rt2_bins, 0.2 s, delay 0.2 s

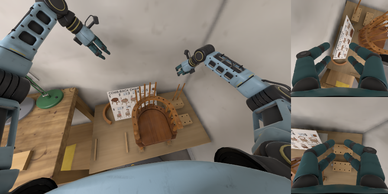R 630 -332 441, 46 9 -88, 18 -98 -1, 19, tips 19 -18 131, 19 18 131, -19 18 131, -19 -18 131. L 646 140 616, 17 -45 -88, -93 -37 0, 42, tips 18 29 131, 19 -29 131, -19 -29 131, -19 29 131. Base. Head -8 54. Camera 127 -11 896, 57 -8 -81, -14 -99 0

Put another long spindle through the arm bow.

0 130 123 100 128 128 127 212 128 128 128 128 128 128 128 128 128 128 128 128 128 128 128 128 128 128 159 128 128 128 128 128 128 128 128 128 128 128 128 128 128 128 128 128
